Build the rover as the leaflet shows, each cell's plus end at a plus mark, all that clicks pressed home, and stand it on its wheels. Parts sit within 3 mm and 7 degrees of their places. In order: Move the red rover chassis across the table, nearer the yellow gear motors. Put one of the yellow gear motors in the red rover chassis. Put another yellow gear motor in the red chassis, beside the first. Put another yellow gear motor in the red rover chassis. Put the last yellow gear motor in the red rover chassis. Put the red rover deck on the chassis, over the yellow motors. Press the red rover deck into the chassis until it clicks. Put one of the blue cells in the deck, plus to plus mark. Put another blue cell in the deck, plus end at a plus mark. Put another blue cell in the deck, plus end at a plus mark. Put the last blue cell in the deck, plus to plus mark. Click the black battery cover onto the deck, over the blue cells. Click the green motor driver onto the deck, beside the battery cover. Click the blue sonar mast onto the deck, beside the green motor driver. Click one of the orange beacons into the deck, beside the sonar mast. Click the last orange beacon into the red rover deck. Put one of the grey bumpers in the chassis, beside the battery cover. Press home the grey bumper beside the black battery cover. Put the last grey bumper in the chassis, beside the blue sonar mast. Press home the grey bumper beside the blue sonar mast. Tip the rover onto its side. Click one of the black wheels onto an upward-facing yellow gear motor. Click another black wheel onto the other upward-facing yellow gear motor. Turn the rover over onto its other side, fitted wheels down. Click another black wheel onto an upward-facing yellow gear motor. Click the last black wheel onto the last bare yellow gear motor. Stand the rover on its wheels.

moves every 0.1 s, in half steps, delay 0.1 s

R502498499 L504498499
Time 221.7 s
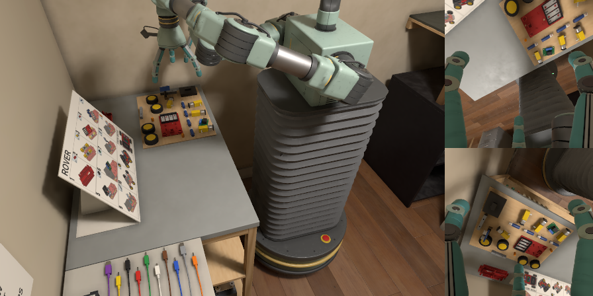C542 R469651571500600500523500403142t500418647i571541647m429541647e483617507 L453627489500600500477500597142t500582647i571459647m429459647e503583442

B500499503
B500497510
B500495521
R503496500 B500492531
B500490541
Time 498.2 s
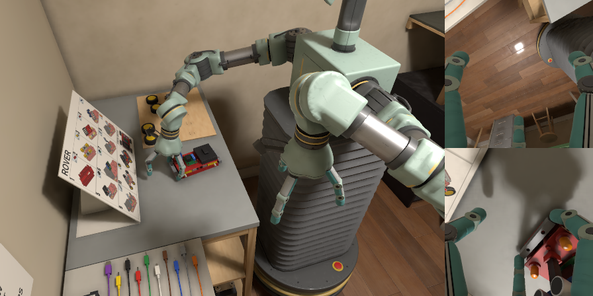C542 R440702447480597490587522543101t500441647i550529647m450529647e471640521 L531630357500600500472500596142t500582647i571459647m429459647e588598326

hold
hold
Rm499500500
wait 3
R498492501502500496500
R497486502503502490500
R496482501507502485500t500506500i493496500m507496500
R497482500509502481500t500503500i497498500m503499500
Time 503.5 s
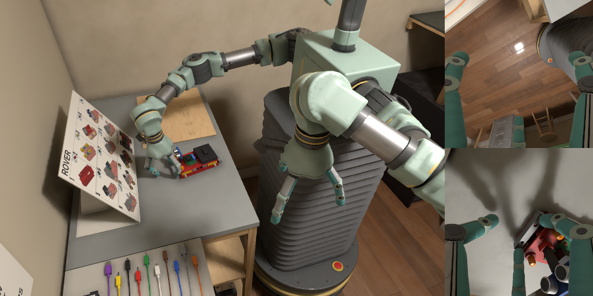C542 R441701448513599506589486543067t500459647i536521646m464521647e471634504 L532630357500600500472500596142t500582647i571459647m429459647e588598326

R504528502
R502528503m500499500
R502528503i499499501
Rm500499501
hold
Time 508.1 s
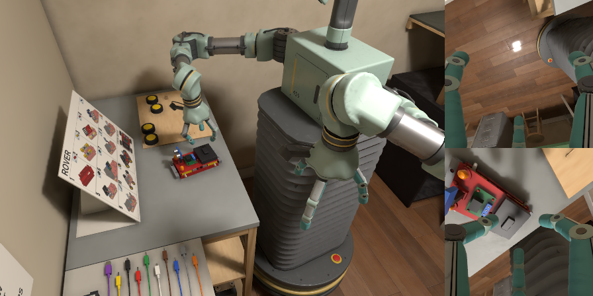C542 R473682469512599508582485555066t500459647i535520647m464520647e460627534 L543630355500600500459500591142t500582647i571459647m429459647e604598332

hold
hold
hold
hold
R501498504488478496500t500493500i506504500m494504500
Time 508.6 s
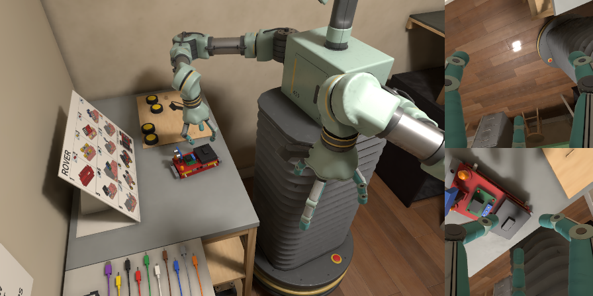C542 R472682469512599508582485555066t500459647i535520647m464520647e460627534 L543630355500600500459500591142t500582647i571459647m429459647e604598332

R499498508474454494500t500491500i508505500m492505500
R498500511464432494500
R498500511455422495500
R498500511453418499500
R497500510451418503500
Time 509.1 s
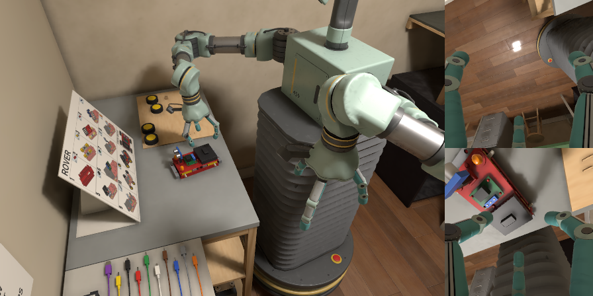C542 R472682470515599494558496582083t500450647i543525647m457525647e462629545 L543630355500600500459500591142t500582647i571459647m429459647e604598332

R497500510451418508500
R497500510449418511500
R497502510449418514500
R500502510448420520500
R500502510447422523500
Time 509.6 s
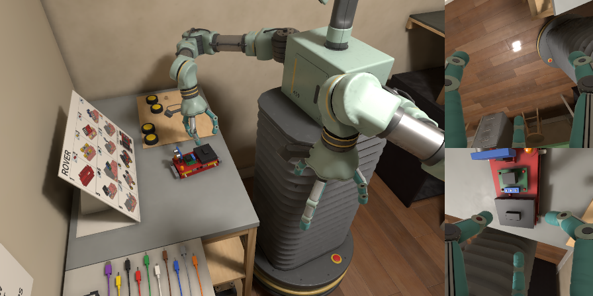C542 R471682470520594471505529596084t500450647i543525647m457525647e468633559 L543630355500600500459500591142t500582647i571459647m429459647e604598332

R499506508450428526500
R499522508461446521500
R499536508475466513500
R499534508487484506500
hold
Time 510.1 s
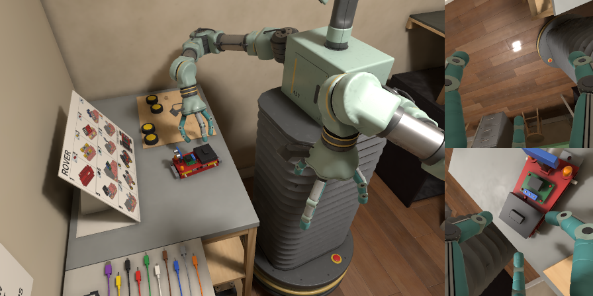C542 R471685471522586455465550579084t500450647i543525647m457525647e473636567 L543630356500600500459500591142t500582647i571459647m429459647e603598332

R501508502
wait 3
R501498502
hold
R503506498
R506518488
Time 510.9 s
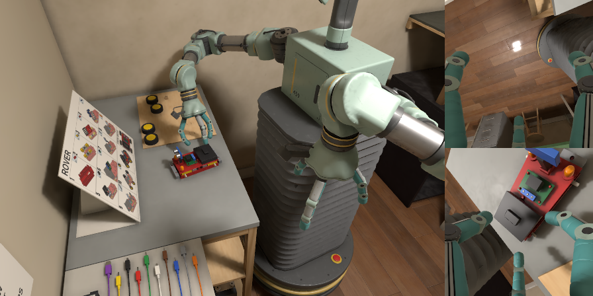C542 R471688472522586454463552577084t500450647i543525647m457525647e474638567 L543630355500600500459500591142t500582647i571459647m429459647e603598332

R510530483
R512532482
R510526486
R506514491
hold
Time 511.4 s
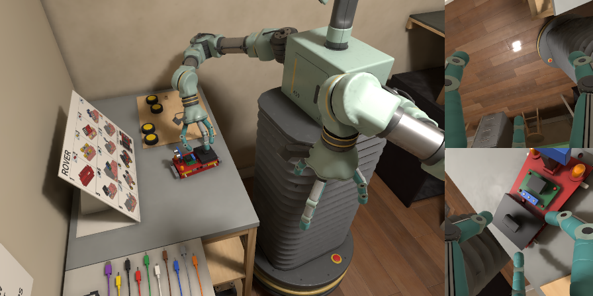C542 R472693469522586454463552577084t500450647i543525647m457525647e473641565 L543630355500600500459500591142t500582647i571459647m429459647e603598332

hold
Rt500508500i493496500m507496500
Rt500502500i497498500m503498500
Rt500506499i492495499m508496499
Rt500505500i496497500m504498500
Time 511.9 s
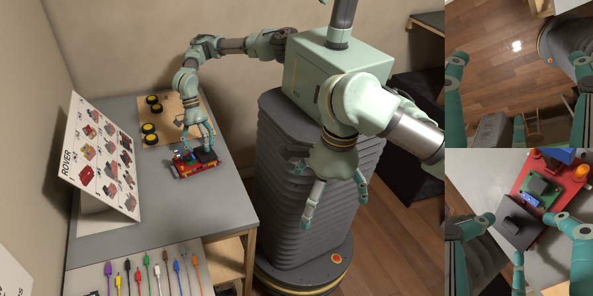C542 R472694468522586454463552577075t500455647i539523647m460523647e473641564 L543630355500600500459500591142t500582647i571459647m429459647e603598332

Rt500505500i499500500m501500500
Rt500501500i497498500m503498500
Rt500503499i491495499m509495499
Rt500507498i486492497m514492497
Rt500507498
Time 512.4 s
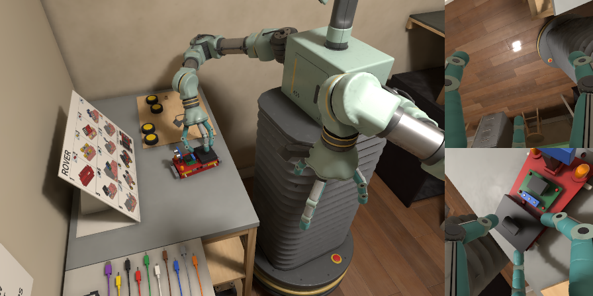C542 R472694468522586454463551577067t500461646i537520647m462520647e473641565 L543630355500600500459500591142t500582647i571459647m429459647e603598332

hold
Rt500495502i497502500m503502500
Rm504503500
Ri496502500m505503500
Ri495501500
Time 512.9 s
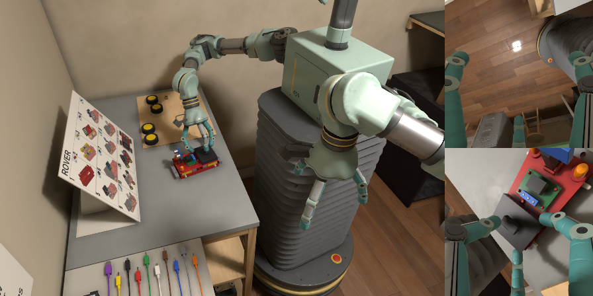C542 R472694468522586453463552577067t500461647i538520647m462520647e473641564 L543630355500600500459500591142t500582647i571459647m429459647e603598332

Rm506501500
Ri494500499m507500499
Ri493499499
R503496500504500502500m508500499
R505492497511500505500i492499499m509500499
R509486489519500509500i491499499m509499499
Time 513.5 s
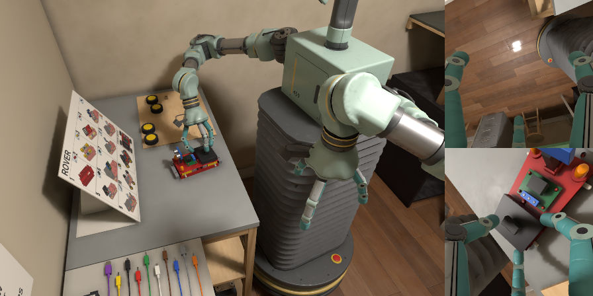C542 R473694468522587455462550578068t500460647i538521647m463521647e472641564 L543630355500600500459500591142t500582647i571459647m429459647e603598332

R510482483526500513500
R514478475534500517500i490498498m510498498
R516476471542500522500i490497498m510497498
R517474466546500524500i489496498m511497498
R521476463550500526500m511497498
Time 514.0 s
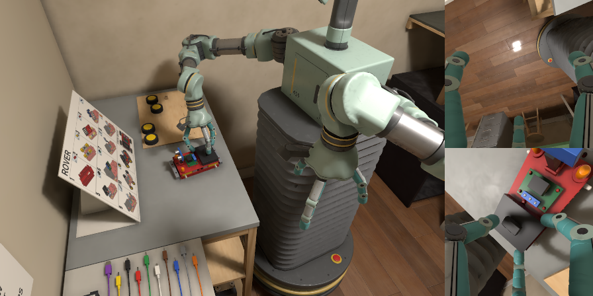C542 R475691464512596476458527587068t500460647i537522647m463521647e464635548 L543630356500600500459500591142t500582647i571459647m429459647e603598332

R519478462551500527500i489495498m512497498
R521482461553500526500i488495497m513496497
R523486459553500526500
R523490459552500525500i487496497m513497497
R524494458550500526500i486496497
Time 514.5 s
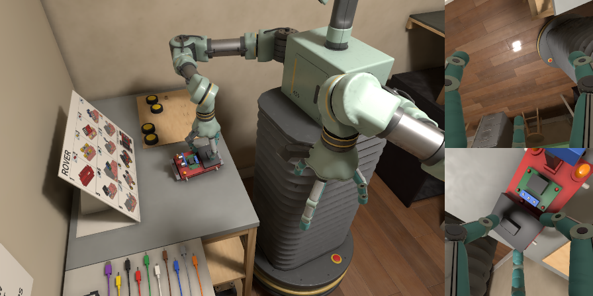C542 R478689457495599511457488589066t500460647i537520647m463519647e458622516 L543630355500600500459500591142t500582647i571459647m429459647e603598332

R523496459550500526500m514498497
R524496458543500523500
R523494459532500517500i485497497m515499497
R523492459
R521494461i484496497
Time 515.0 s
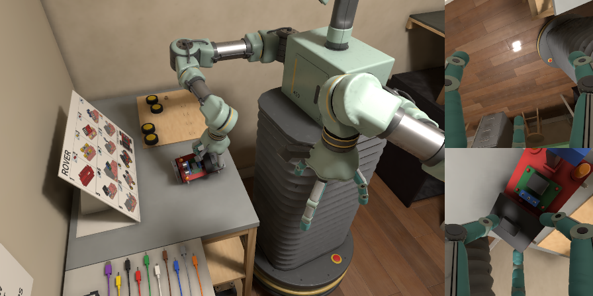C542 R482688449482591537461459582066t500460647i537520647m464520646e464615488 L543630355500600500459500591142t500582647i571459647m429459647e603598332

R522496462i483496497m515499497
R522500462m516499497
R523504459i482496497m516498497
R523506459
R521508461i481495496m517497497
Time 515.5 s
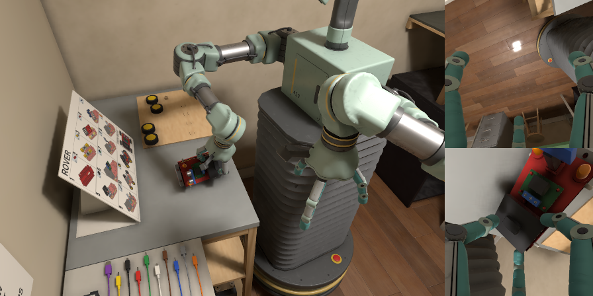C542 R486687441482590539461457582067t500460647i537522647m464521646e468615479 L543630355500600500459500591142t500582647i571459647m429459647e603598332

R521512461i481493496
R519516464i481492496m518495497
R517518468
R514520475i480490496m519492497
R512518479i480490495
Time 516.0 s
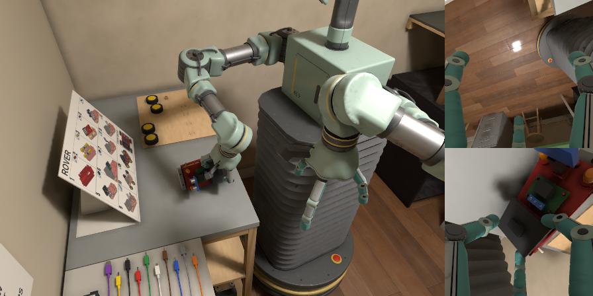C542 R489689433481590539461457582068t500460647i537523647m463524647e471616472 L543630355500600500459500591142t500582647i571459647m429459647e603598332

R508518487i480489495m519491496
R505516494i479489495m520491496
R503516500i479489495m520491496
Rm520491496
Ri478489496m521491496
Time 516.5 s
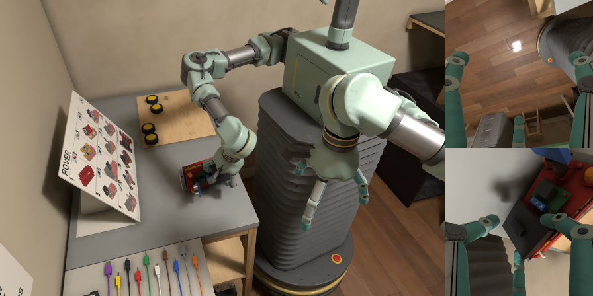C542 R491689430480590539461457581067t500460647i536521646m463521647e473616469 L543630355500600500459500591142t500582647i571459647m429459647e603597332

hold
hold
R499514506i477490495m521492495
R505512497499500498500m522492495
R510510486500500500500i476490495e512516482
R514514478e515522477
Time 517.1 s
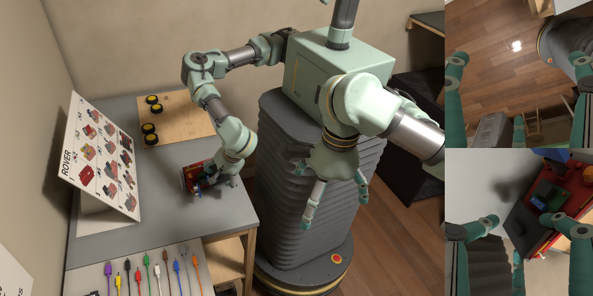C542 R491689430479590539461456581066t500460647i537519646m464520647e474616467 L543630355500600500459500591142t500582647i571459647m429459647e603597332

R514518475
R514520478i475493495m523494495
R512520479
R512518482m523496495
R510516483i475495494m524496494
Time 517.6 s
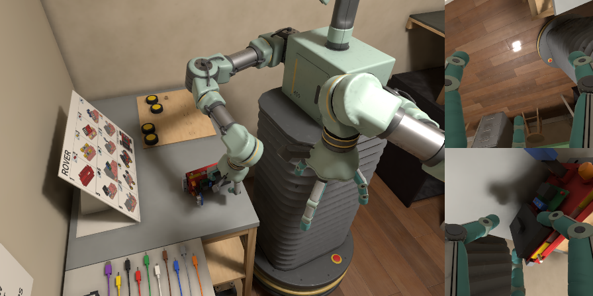C542 R494692424478589539462455581064t500460647i536516647m464517647e478619462 L543630355500600500459500591142t500582647i571459647m429459647e603597332

R508510487i475496494m524497494
Ri474497493m524497493
R503504498i474497493m525496493
Ri474496492m525496493
Ri474496492m526496493
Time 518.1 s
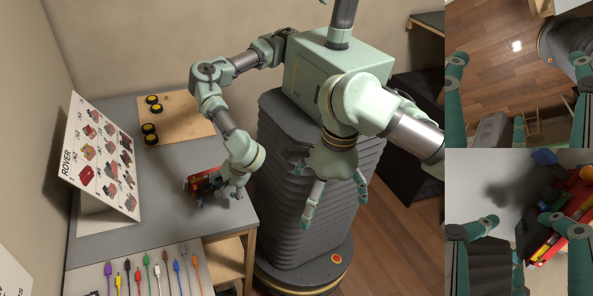C542 R495693422479590539462456581065t500460647i536519648m463520647e480620460 L543630355500600500459500591142t500582647i571459647m429459647e603597332

Ri473496492
Ri473495492m526495492
hold
Rt500496500i476497492m523497493
Rt500488500i484502495m516501495
R502498503500500500500t500488500i486503495m514503496
Ri487503496m512502497
